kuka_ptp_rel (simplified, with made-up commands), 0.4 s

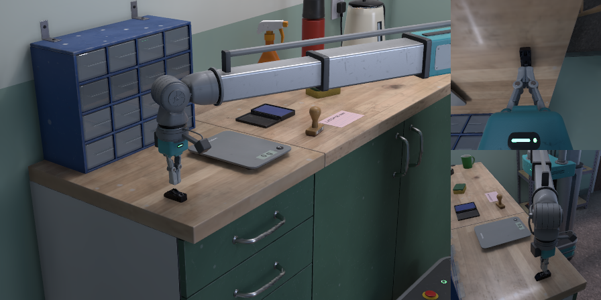R joints -64 257 229 0 -90 64, 471 870 48, 0 0 -100, 0 100 0, 0. Torso joints 583. Camera -573 1947 705, 60 -71 -37, -77 -63 -2

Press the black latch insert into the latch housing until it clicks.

PTP_REL {A1 0.01, A2 -0.1, A3 -0.1, A4 0.05, A5 0.00, A6 -0.01}
SET_torso({t1 31.0})
